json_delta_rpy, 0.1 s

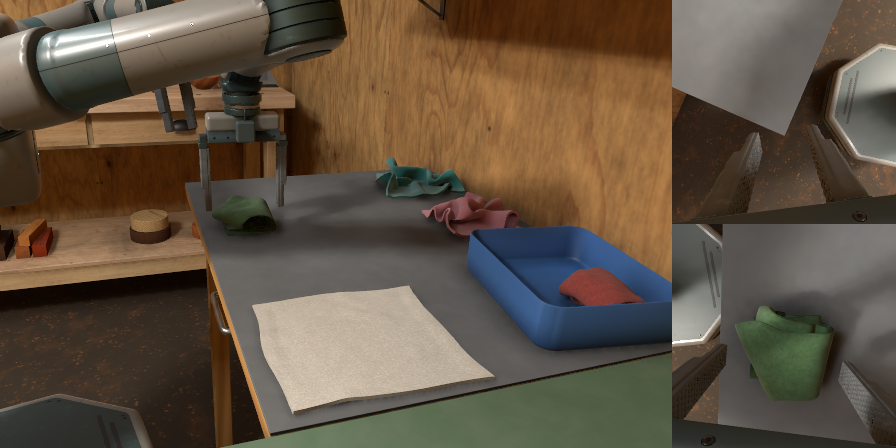R 462 -160 853, 0 0 -100, 97 -24 0, 123. L 442 169 940, 9 -24 -97, -94 -34 0, 50. Base. Camera 76 -1135 1203, 48 80 -35, 86 -51 3

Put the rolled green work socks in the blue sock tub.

{"right": {"position": {"x": 0.2, "y": -0.2, "z": -7.6}, "grip": 0.93}}
